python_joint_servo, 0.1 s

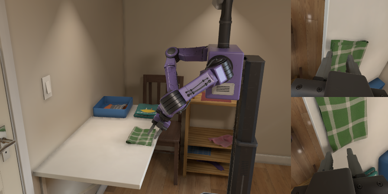R joints 90 14 47 113 -121 -76 55, 420 -45 844, 51 -1 -86, 86 0 51, 36. L joints 64 46 70 123 -5 85 -17, 411 130 844, 51 0 -86, 86 0 51, 36. Torso joints 845. Base. Camera 148 1510 1526, 21 -93 -31, -98 -22 0
right.servo_j([1.573, 0.250, 0.825, 1.971, -2.108, -1.330, 0.959])
right.gripper.move(0.036)
left.servo_j([1.125, 0.803, 1.224, 2.140, -0.079, 1.479, -0.296])
left.gripper.move(0.036)
torso.move(0.845)
base.move(0.000, 0.000, 0.000)

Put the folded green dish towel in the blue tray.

right.servo_j([1.669, 0.293, 0.884, 1.918, -1.812, -1.170, 0.634])
right.gripper.move(0.040)
left.servo_j([1.213, 0.807, 1.315, 2.093, 0.299, 1.457, -0.483])
left.gripper.move(0.040)
